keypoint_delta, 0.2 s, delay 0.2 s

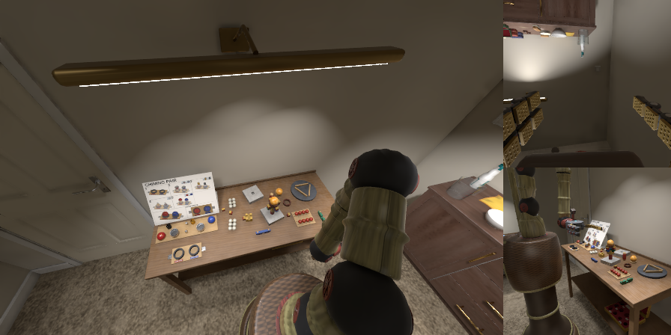R 514 689 341, 91 7 41, -41 5 91, 132. Camera 1057, 0 71 71, 100 0 0

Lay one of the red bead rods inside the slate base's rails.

R496501508481523535514516462
